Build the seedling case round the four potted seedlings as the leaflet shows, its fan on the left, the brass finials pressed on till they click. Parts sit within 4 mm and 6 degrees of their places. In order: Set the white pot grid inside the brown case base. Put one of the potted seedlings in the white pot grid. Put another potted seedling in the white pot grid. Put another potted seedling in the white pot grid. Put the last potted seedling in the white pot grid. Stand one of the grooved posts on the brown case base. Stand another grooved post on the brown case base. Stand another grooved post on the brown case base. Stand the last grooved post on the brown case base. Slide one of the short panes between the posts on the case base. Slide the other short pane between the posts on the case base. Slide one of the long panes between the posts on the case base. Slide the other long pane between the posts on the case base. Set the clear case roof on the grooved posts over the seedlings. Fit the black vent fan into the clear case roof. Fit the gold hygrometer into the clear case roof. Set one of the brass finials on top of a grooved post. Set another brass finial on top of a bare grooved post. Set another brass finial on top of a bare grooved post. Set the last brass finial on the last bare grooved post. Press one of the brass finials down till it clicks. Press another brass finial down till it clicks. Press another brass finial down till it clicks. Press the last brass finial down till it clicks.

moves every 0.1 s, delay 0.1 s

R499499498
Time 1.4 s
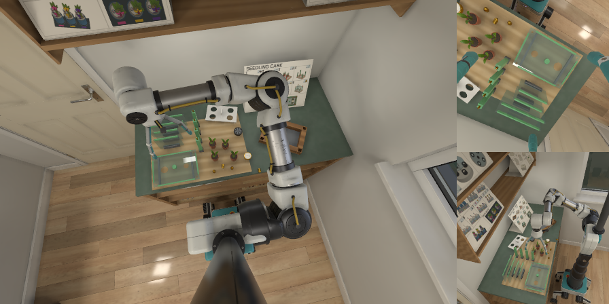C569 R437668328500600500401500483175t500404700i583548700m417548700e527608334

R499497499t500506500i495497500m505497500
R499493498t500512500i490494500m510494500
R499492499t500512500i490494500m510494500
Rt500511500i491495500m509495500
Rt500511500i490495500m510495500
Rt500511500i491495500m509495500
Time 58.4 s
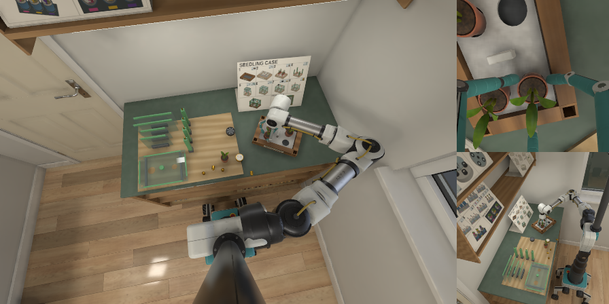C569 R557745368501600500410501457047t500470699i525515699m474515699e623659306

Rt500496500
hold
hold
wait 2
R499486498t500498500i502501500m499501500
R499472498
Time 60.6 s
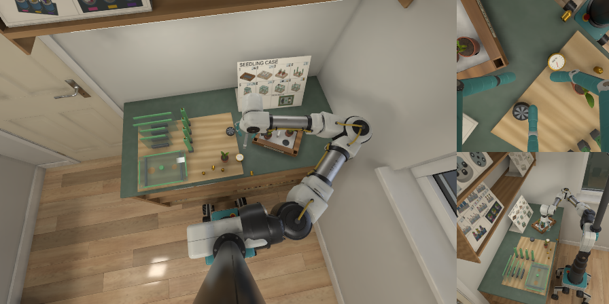C570 R517716345501600501405501470060t500464699i531518699m469518699e605647325

R438493464499505500500
R447494469500504500500
R457497475500503501500
R470507481500503501500
R480518487
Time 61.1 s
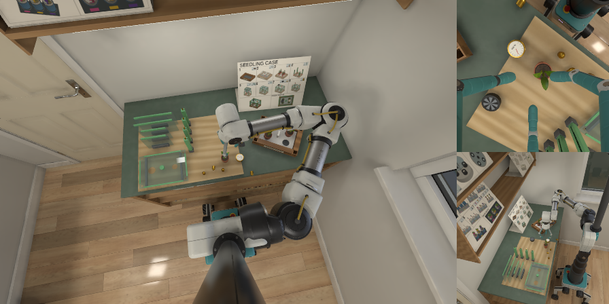C569 R497715334501600500403501475060t500464699i531518699m469518699e588646335

R488528492
R494530496
R498523497
R499513498
hold
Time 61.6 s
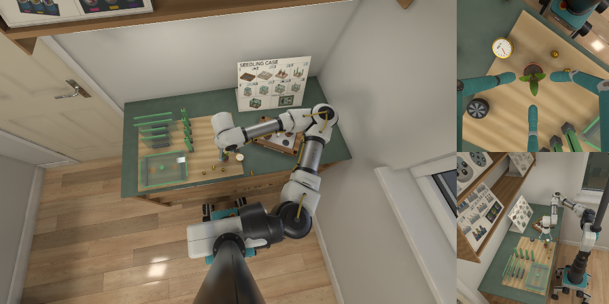C570 R494725332500600500403500476060t500464699i531518699m469518699e585651337

hold
hold
hold
R499507499
R498516499
R498526499e500513500
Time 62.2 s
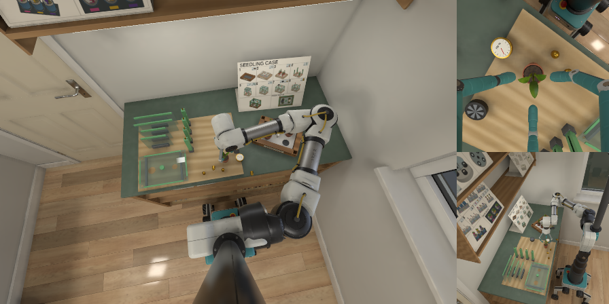C569 R494728332500600500403500476060t500464699i531518699m469518699e585653337

R499531499
R499534499
R499534499
R499530498
R499523498
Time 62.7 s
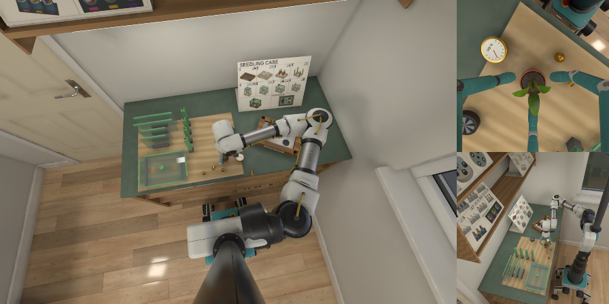C569 R494739332500600500403500476060t500464699i531518699m469518699e585658337

R499514499
hold
hold
hold
hold
